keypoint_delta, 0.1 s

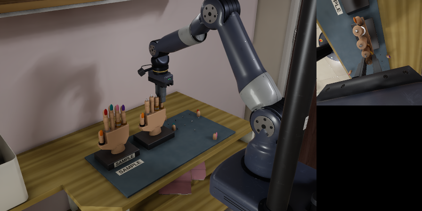R -4 549 1156, 0 100 0, -65 0 76, 19. Base. Camera 745, -1 45 89, 100 3 0

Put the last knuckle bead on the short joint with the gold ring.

R500503500488499514512499486 B500500500
